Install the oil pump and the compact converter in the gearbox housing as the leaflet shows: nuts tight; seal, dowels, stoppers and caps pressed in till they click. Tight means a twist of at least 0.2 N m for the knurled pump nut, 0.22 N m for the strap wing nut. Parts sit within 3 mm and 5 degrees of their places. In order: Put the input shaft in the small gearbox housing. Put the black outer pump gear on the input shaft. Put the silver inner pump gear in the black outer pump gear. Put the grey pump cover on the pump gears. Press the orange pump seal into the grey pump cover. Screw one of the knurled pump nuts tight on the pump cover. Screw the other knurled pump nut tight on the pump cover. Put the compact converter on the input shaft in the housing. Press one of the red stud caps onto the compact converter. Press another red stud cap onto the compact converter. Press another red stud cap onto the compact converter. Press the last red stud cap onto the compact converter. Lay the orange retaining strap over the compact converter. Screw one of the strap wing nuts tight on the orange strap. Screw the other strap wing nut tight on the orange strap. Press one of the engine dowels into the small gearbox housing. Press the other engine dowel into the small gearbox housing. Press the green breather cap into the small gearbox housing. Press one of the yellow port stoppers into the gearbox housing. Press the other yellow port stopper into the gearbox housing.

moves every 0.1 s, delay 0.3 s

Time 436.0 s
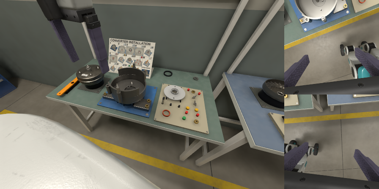C545 R626561254500600500587500451128e613493181 L457543330500600500587500451128e393485291 E529546

hold
R500503500 L500503500
R500510500e500509500 L500510500e500509500
R500518500e500518500 L500518500e500518500
R500523500e500522500 L500523500e500522500
R500523500e501522500 L500523500e499522501
R500520500e500520500 L500520500e500520500
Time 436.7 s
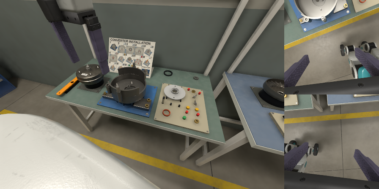C545 R627562254500600500587500451128e613492181 L457544330500600500587500451128e393484291 E529546

R500514500e499518500 L500514500e502518499
hold
hold
L500500500
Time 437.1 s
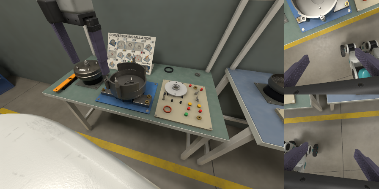C545 R627562254500600500587500451128e613493181 L457544330500600500587500451128e393484291 E529546

hold
hold
hold
B500500504
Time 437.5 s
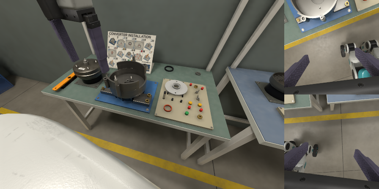C545 R627561254500600500587500451128e613493181 L457543330500600500587500451128e393485291 E529546

B500500511
B500500518
B500500524
R500500501 L499500500 B500500531
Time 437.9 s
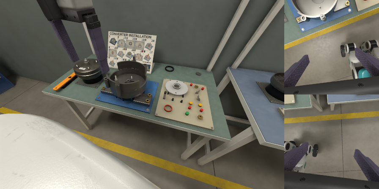C545 R627561254500600500587500451128e613493180 L457543330500600500587500451128e393485291 E529546

B500500537
R499500501 B500500543
B500500549
B500500555
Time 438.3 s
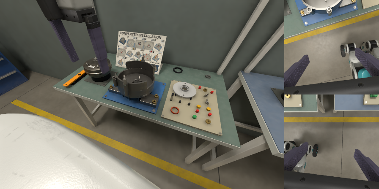C545 R627561255500600500587500451128e612493179 L457543330500600500587500451128e394485292 E529546

B500500560
L499500499 B500500564
B500500568
R500500501 B500500572
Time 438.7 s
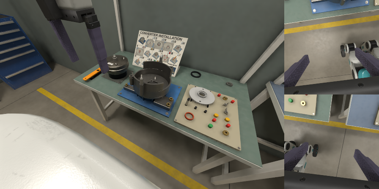C545 R626561255500600500587500451128e612493178 L456543330500600500587500451128e395485293 E529546

B500500575
B500500578
B500500580
B500500581
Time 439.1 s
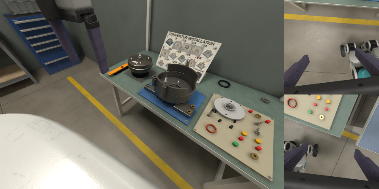C545 R626561255500600500587500451128e612493178 L456543330500600500587500451128e395485293 E529546

B500500581
B500500581
B500500581
B500500581
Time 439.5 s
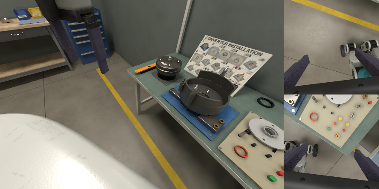C545 R626561255500600499587500451128e612493177 L456543330500600500587500451128e395485293 E529546

B500500579
B500500576
L500500500 B500500574
B500500571
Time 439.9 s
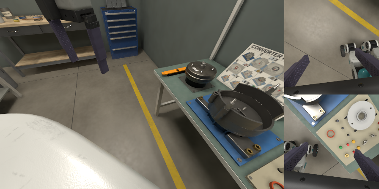C545 R626561255500600499587500451128e612493178 L456543330500600500587500451128e395485293 E529546

B500500567
B500500562
R500500499 B500500558
B500500553
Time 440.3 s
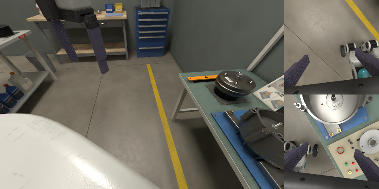C545 R626561255500600499587500451128e612493178 L456543330500600500587500451128e394485293 E529546

B500500547
L501500500 B500500541
B500500535
B500500528
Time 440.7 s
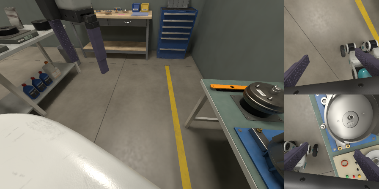C545 R626561255500600499587500451128e612493179 L456543330500600500587500451128e394485292 E529546

R501500499 B500500522
B500500515
R500500499 L501500500 B500500508
B501500501
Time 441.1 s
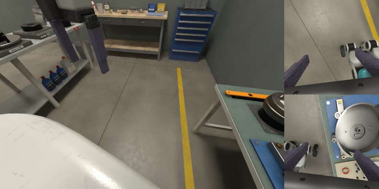C545 R626561255500600500587500451128e613493180 L457543330500600500587500451128e393485291 E529546

B504500494
L500500501 B509500485
B515500477
R501501500 B520499470
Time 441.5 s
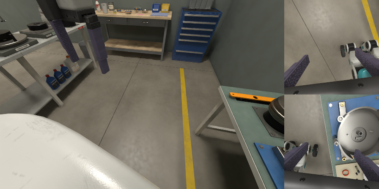C545 R626561254500600500587500451128e613493181 L457543330500600500587500451128e393485290 E529546

B525499463
L502500500 B529499456
B533499449
B537498443
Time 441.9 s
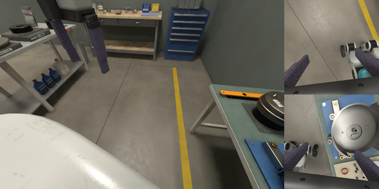C545 R627561254500600500587500451128e613494181 L457543330500600500587500451128e391485288 E529546

R501500499 B541497437
B544497433
B546497429
B548497425
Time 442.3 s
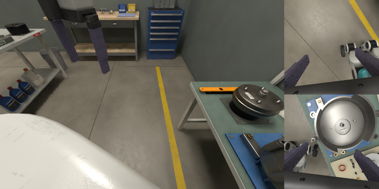C545 R627561254500600500587500451128e613494181 L457543330500600500587500451128e391485286 E529546

B550497423
L501500500 B551496421
B552496420
B552496419
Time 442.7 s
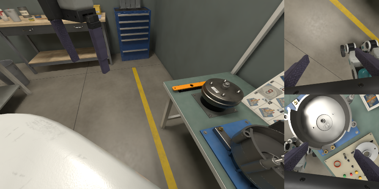C545 R627561254500600500587500451128e613494181 L457543330500600500587500451128e390485285 E529546

B552496420
B551496421
B550496423
B548497426
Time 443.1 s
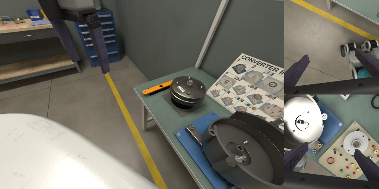C545 R627561254500600500587500451128e613494181 L457543330500600500587500451128e390485285 E529546

B545497430
B542498435
B539498439
B536498444
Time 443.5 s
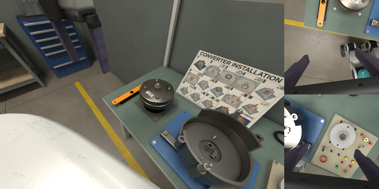C545 R627561254500600500587500451128e613494181 L457543330500600500587500451128e390484286 E529546

R500500500 B532498451
B528499458
R499500500 B523500465
B518500472
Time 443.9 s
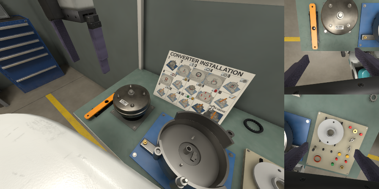C545 R627561254500600500587500451128e613494180 L457543330500600500587500451128e391484287 E529546

L499500499 B513500479
R500499500 L499499499 B508500487
L498499499
hold
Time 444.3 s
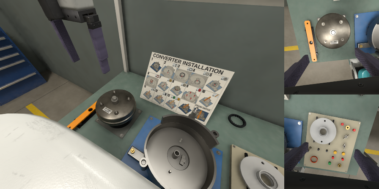C545 R626561254500600500587500451128e613494180 L457543330500600500587500451128e393484289 E529546

R499500500
hold
L501501501
hold
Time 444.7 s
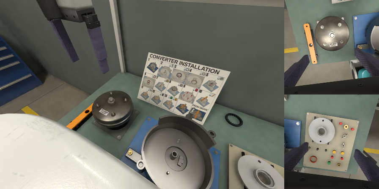C545 R627561254500600500587500451128e613493181 L457543330500600500587500451128e393485291 E529546

hold
hold
E491503
E468512
E436524
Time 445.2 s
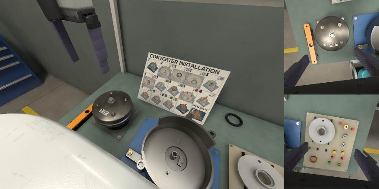C545 R626561254500600500587500451128e613493181 L457543330500600500587500451128e393485291 E529546

E412534
E404536
E419531
E449519
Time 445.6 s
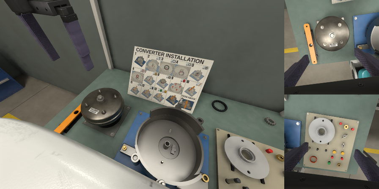C549 R621560276500600500594500466128e620492201 L441542322500600500594500466128e385484273 E520550

hold
hold
hold
hold
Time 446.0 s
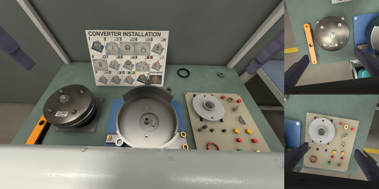C556 R601558315500600500600500498128e624490244 L416540301500600500600500498128e378482236 E501557

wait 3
R501501499
R504502497500502500500
R508504495500503499500
R511506492500504499500e504504492
R513509489499506500500e505504488
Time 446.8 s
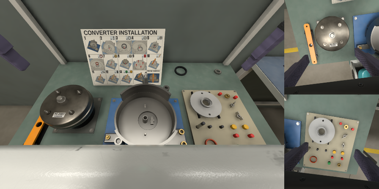C556 R600558317500600500600500500128e624491246 L415540300500600500600500500128e379482234 E500557

R515511487499507500500e506507487
R515514485499508499500e507510485
R514517483499508500500e508513484
R512520482499508500500e509516484
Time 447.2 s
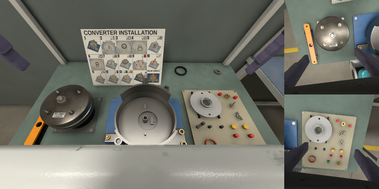C556 R604561314501600499600499493128e626493242 L415540300500600500600500500128e379482234 E500557

R510524481498508500500e509517485
R505527480498508501500e509521487
R500529481498507502500e509524488
R494530483497505503500e508525492
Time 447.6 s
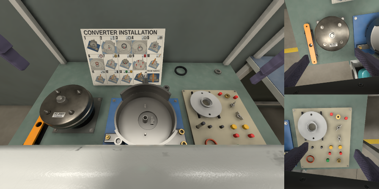C556 R610568306500600499598499481128e630499235 L415540300500600500600500500128e379482234 E500557

R488531485497504503500e507526496
R482531488498502502500e507529499
R477529490499500502500e506531502
R472527492499499503500e504530507
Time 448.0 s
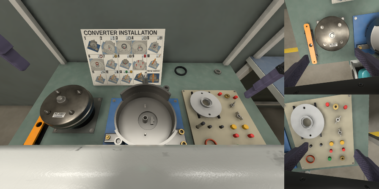C556 R610581298497600495596502471128e634509229 L415540300500600500600500500128e378482234 E500557

R469525494499498502500e504528510
R467522495500496501500e502524514
R466518497500494501500
R467515497501494501500
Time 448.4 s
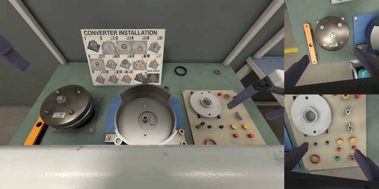C556 R600595294493600493595505469128e637522230 L415541300500600500600500500128e378482234 E500557

R469512497502493500500e499516518
R471509497502493499500e498511520
R474507498502493499500e497505521
R477506498502493499500e497501520
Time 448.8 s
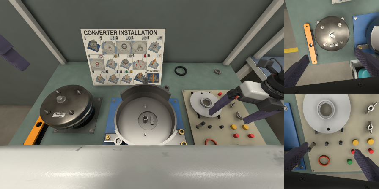C556 R586603292492599493597506477128e637533237 L415540300500600500600500500128e378482234 E500557

R481504497502493498500e497501518
R484502497503494498500e496502515
R487502497502495498500e497499514
R490502497502496498500e497498512
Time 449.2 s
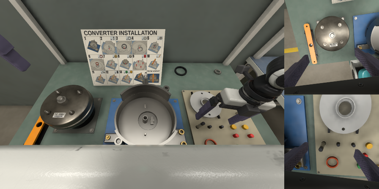C556 R574607291495600496599504488128e635536246 L415541300500600500600500500128e378482234 E500557

R493500499502497499500e498499507
R495500498501497499500e498499506
R497501499e499497505
Re499500502
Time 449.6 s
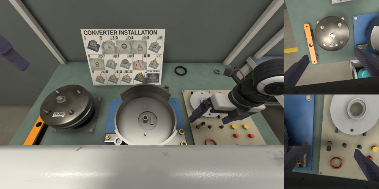C556 R568607290499600499600501496128e634536253 L415540300500600500600500500128e379482234 E500557

hold
hold
R500500500
hold
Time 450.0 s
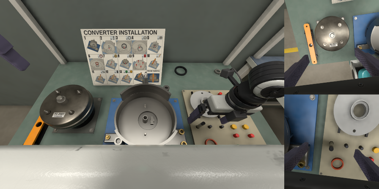C556 R566608289500600500600500499128e633535255 L415540300500600500600500500128e379482234 E500557

hold
L498500500
L494500500501498500500
L491500499501497499500
L488500499501496499500e496506491
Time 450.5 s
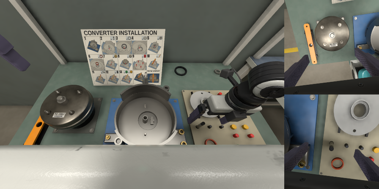C556 R566608289500600500600500499128e633536255 L415541300500600500600500500128e378482234 E500557

L484501499502495499500e496506488
L481502498502495498500e494509486
L479503498502494497500e492512486
L478505497502494497500e491515486
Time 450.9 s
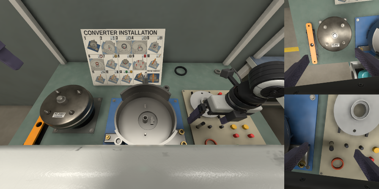C556 R566608289500600500600500498128e633536255 L410540300501600502600498505128e377484232 E500557

L477507497502494497500e491517485
L477509497502493497500e490519486
L477511497502493496500e490522487
L479515497502494496500e490524489
